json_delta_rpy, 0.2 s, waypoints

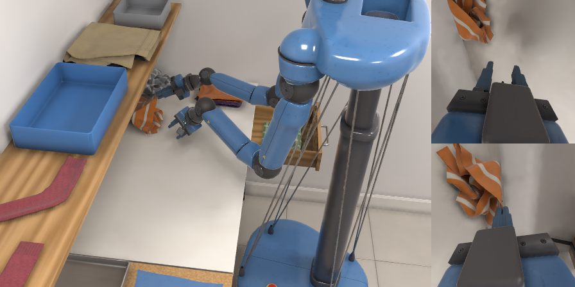R 700 -241 872, 87 27 -41, 39 13 91, 2. L 553 -38 859, 60 -23 -76, -71 28 -65, 43. Base. Camera -32 1510 2083, 21 -76 -62, -96 -28 2

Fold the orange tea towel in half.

{"right": {"position": {"x": -8.7, "y": -17.6, "z": 7.0}, "rotation": {"roll": -0.1, "pitch": 0.5, "yaw": 1.2}, "grip": 0.00}, "left": {"position": {"x": 0.0, "y": -0.1, "z": 0.0}}, "base": {"forward": -0.3, "left": -0.1, "turn_left": 0.0}}
